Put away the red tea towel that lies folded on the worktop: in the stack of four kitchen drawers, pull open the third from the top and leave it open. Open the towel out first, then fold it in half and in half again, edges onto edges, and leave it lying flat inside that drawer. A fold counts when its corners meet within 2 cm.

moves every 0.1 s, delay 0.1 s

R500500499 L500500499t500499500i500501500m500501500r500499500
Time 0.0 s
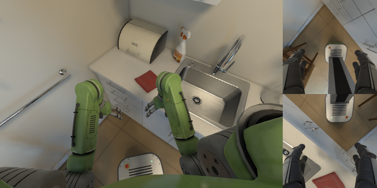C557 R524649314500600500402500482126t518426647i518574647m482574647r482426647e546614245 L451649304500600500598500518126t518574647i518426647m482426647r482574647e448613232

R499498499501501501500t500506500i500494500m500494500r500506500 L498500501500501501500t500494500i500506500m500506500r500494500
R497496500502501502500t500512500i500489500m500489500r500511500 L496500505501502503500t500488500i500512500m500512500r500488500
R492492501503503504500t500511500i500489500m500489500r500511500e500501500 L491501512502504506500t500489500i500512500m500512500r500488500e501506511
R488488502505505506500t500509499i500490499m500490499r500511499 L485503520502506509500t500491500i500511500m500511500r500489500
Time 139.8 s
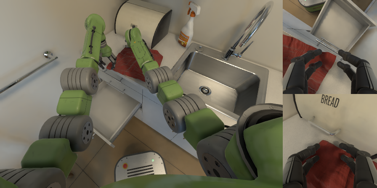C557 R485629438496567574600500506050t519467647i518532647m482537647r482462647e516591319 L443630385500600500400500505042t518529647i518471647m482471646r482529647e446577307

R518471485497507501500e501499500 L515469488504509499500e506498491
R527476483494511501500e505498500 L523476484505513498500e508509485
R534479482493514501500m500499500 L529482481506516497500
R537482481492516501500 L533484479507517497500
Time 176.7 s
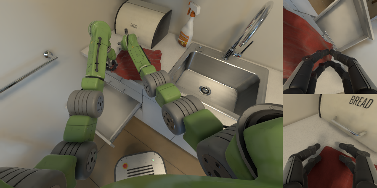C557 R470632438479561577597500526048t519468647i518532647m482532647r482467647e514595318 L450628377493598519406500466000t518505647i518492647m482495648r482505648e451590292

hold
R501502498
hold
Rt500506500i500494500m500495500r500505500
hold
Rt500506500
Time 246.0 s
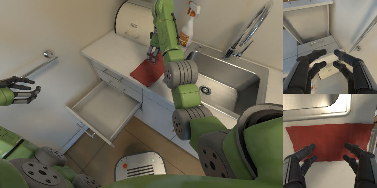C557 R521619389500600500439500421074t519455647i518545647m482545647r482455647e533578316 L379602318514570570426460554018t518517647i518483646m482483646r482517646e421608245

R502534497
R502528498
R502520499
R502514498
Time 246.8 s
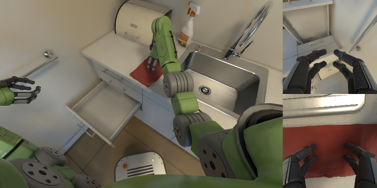C557 R521635389500600500440500420074t519455647i518545647m482545647r482455647e534591315 L379602318514570570426460554018t518517647i518483646m482483646r482517646e421608245

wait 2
R500505498r500499500
R500506498t500502500i500498500m500498500r500503500
Rt500504500i500495500m500495500r500505500
R501507499i500495500
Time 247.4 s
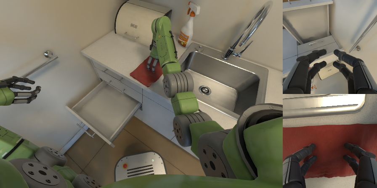C557 R521635389500600500440500420073t519456647i518545646m482545647r482455646e534591315 L378602318514570570426460554018t518517647i518483646m482483646r482517646e421608246

Rt500504500i500495500m500495500r500505500
Rt500505499i500495500m500495500r500505500
Ri500495500m500495500r500505500
Rt500505500i500495501m500495501r500505501
Rt500505501i500495501m500495501r500505501
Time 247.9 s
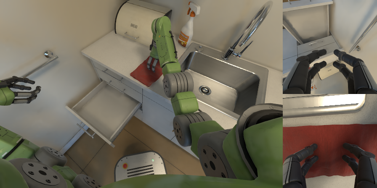C557 R521635389500600500440500420065t519461646i518542646m482542646r482459646e534591315 L379603319514570570426460554018t518517647i518483646m482483646r482517646e421608246

Rt500505500i500495500m500495500
Rt500505500i500495500m500495500r500505500
Rt500505500i500495500m500495500r500505500
Rt500505500i500495500m500495500r500505500
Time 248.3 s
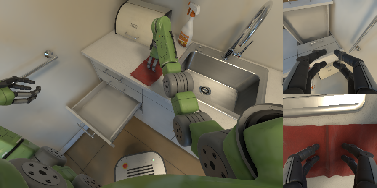C557 R521635389500600501440500420057t519466647i518539646m482539646r482462647e534591315 L379602319514570570426460554018t518517647i518483646m482483646r482517646e421608246

Rt500505500m500495500r500505500
Rt500505500i500495500m500495500r500505500
Rt500505500m500495500r500505500
Rt500505500i500496501r500505500
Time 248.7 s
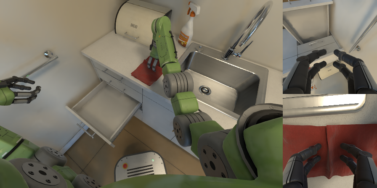C557 R521635389500600501440500420047t519471647i518535646m482535646r482467646e534591315 L379602318514570570426460554018t518517647i518483646m482483646r482517646e421608246

Rt500505500i500496500m500495500r500505500
Rt500505500
Rt500505500i500496500m500496500r500504500
Rt500505500i500496500m500496500r500504500
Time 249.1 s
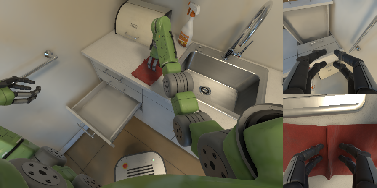C557 R521635389500600501440500420038t519477646i518531646m482531646r482471646e534591315 L379602318514570570426460554018t518517647i518483646m482483646r482517646e421608246

R501506498t500504500r500504500
Rt500504501i500496501m500496501r500504501
Rt500504501i500496501m500496501r500504501
Rt500504500m500496500r500504500
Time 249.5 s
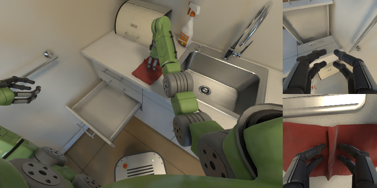C557 R521635389500600501440500420030t519482646i518528646m482528646r482475646e534591315 L379602318514570570426460554018t518517647i518483646m482483646r482517646e421608246

Rt500506500i500495500m500495500r500505500
Rt500506500i500495500m500495500r500505500
Rt500505500r500505500
Rt500505500i500496500m500495500r500505500
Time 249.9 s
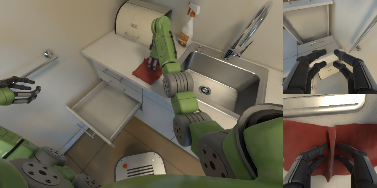C557 R521635389500600501440500420019t519489647i518524646m482524646r482480646e534591315 L379602318514570570426460554018t518517647i518483646m482483646r482517646e421608246

Rt500505500i500496500r500504500
Rt500504500i500496500m500496500r500504500
Rt500504500i500496500m500496500r500504500
Rt500504500m500496500r500504500
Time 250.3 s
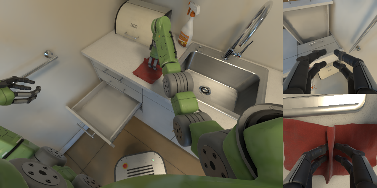C557 R521635389500600500440500420008t519495646i518519646m482520646r482485646e534591315 L379602318514570570426460554018t518517647i518483646m482483646r482517646e421608246

Rt500504500i500496500m500496500r500504500
Rm500496501r500504501
Rt500499500i500496500r500504500
Rm500496500r500504500
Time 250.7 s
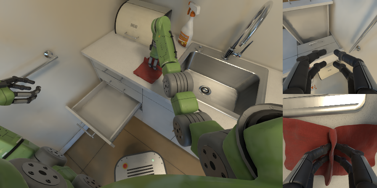C557 R521635389500600500440500420004t519498646i518518646m482516646r482489646e534591315 L379602318514570570426460554018t518517647i518483646m482483646r482517646e421608246

Ri500495500m500495500r500505500
Ri500495500m500495500r500505500
Ri500495500m500494500r500503500
Ri500494500m500499499r500500499
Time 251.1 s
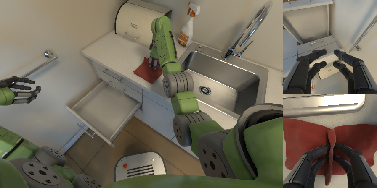C557 R521635389500600501440500420003t519496647i518515647m482514647r482492647e534591315 L379602319514570570426460554018t518517647i518483646m482483646r482517646e421608246

Ri500494500
Ri500498499m500497499r500503499
Rt500513493i500481491m500479491r500520490
Rt500525485i500465479m500464479r500536478
Rt500532477i500455467m500456467r500543465
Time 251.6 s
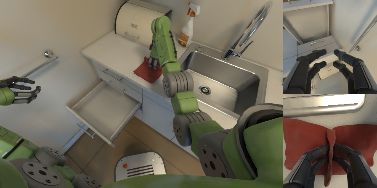C557 R521635389500600500440500420001t519496646i518513646m482511646r482493646e534591315 L379602319514570570426460554018t518517647i518483646m482483646r482517646e421608246

hold
Ri500456468r500542466
Rm500457468
hold
R502505498
R502500498501500500500
R502493498502500501500
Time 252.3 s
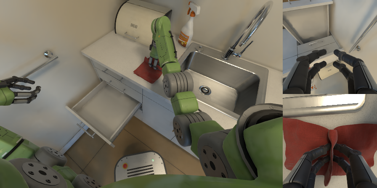C557 R521635389500600500440500420000t518497646i518513646m482510646r482494645e534591315 L379602318514570570426460554018t518517647i518483646m482483646r482517646e421608245

R501481498504499501500
R500468498505499502500
R500461497505500502500i500457469
R500461497505500501500
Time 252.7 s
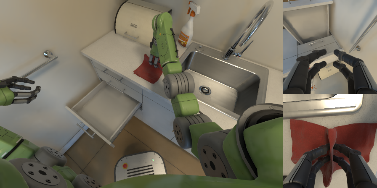C557 R521630388500600504440503420000t518497646i518512645m482510646r482495645e534589312 L379602318514570570426460554018t518517647i518483646m482483646r482517646e421608245

R497461497506500501500
R494460496506500502500
R492459495506500502500e498477492 Le500501501
R489459494506500502500
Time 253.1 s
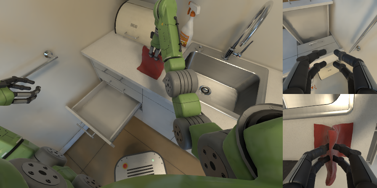C557 R520614388498599512440508420000t518497646i518512645m482510646r482495646e534583311 L378602318514570570426460554018t518517647i518483646m482483646r482517646e421608245

R488460492506500501500
R488464492506500501500
R491472494504500501500
R494482497503500501500
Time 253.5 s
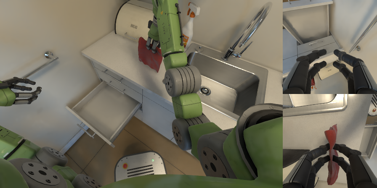C557 R515598385495597522440515422000t519497646i518512645m482510646r482494646e532576307 L379604318514570570426460554018t518517647i518483646m482483646r482517646e421609245

R498492498
hold
hold
hold
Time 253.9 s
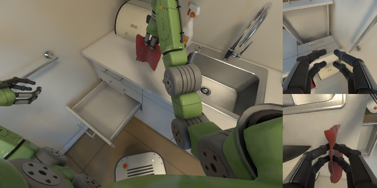C557 R513593385495597524440516422000t519497646i518512645m482510646r482494646e531574306 L379604318514570570426460554018t518517647i518483646m482483646r482517646e421609245

R501499499
hold
hold
hold
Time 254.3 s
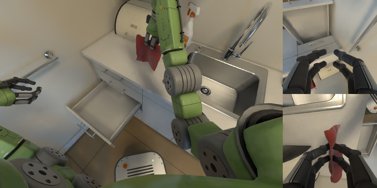C557 R513593385495597524440516422000t519497646i518512645m482510646r482494646e531574306 L379604318514570570426460554018t518517647i518483646m482483646r482517646e421609245

hold
hold
hold
hold
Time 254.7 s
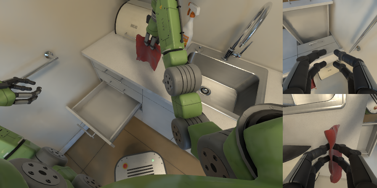C557 R513593385495597524440516422000t519497646i518512645m482510646r482494646e531574306 L379604318514570570426460554018t518517647i518483646m482483646r482517646e421609245

hold
hold
hold
hold
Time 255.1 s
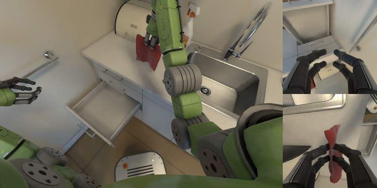C557 R513593385495597524440516422000t519497646i518512645m482510646r482494646e531574306 L379604318514570570426460554018t518517647i518483646m482483646r482517646e421609245

hold
hold
R497499497500502501500
R492499494499504502500
R483500490499508504500
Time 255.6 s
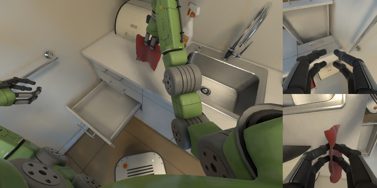C557 R512593385494597524439516422000t519497646i518512645m482510646r482494646e531574306 L379604318514570570426460554018t518517647i518483646m482483646r482517646e421609245

R475500487499511506500
R467500484498515508500
R463500481497517508500
R461501480497517509500
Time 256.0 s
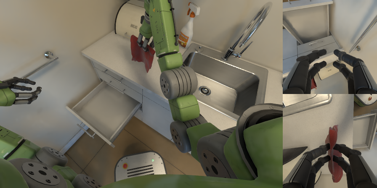C557 R503593380491597524427509432000t519497646i518512645m482510646r482494646e528576304 L379604318514570570426460554018t518517647i518483646m482483646r482517646e421609245

R461500480498517509500
R461500480497518509500i500458470
R461499480497518509500
R462501480497518509500
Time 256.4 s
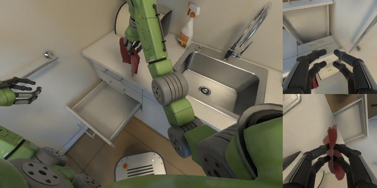C557 R486593372485596523412498453000t519497646i518511645m482510646r482495645e521580302 L379604318514570570426460554018t518517647i518483646m482483646r482517646e421609245

R462501480497517509500
R462501482497517509500
R461502484498518510500
R460504486498518510500
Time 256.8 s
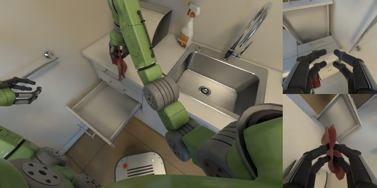C557 R470594365479595524404485476000t519496646i518511645m482510646r482495645e514583299 L379604318514570570426460554018t518517647i518483646m482483646r482517646e421609245

R461507489498517510500
R460510493498517511500
R459512497498517511500
R459515501498517511500
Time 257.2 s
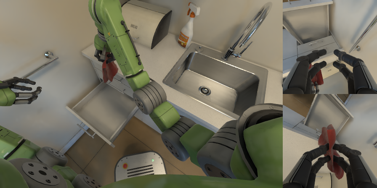C557 R452597361473592527404471501000t519496646i518511644m482510646r482495645e505592300 L379604318514570570426460554018t518517647i518483646m482483646r482517646e421609245

R459518506498516512500
R458523512499516513500
R458526517500516513500
R458529520500515513500
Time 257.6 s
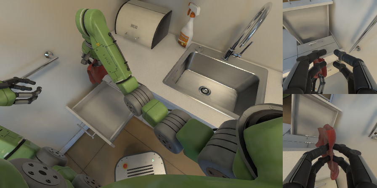C557 R435605363465588531413458524000t519497646i518511645m482510645r482495645e496600301 L379604318514570570426460554018t518517647i518483646m482483646r482517646e422609245

R458529521500515514500
R457531522500514514500m500459469
R457533522500514513500
R462528520500513512500
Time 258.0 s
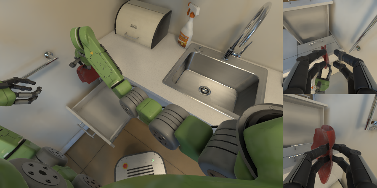C557 R416616372458582539428444541000t519497646i518511644m482509645r482494645e491601300 L379604318514570570426460554018t518517647i518483646m482483646r482517646e421610245

R468523517500511511500
R478517512501508508500
R487511508501505505500
R494503504501502503500
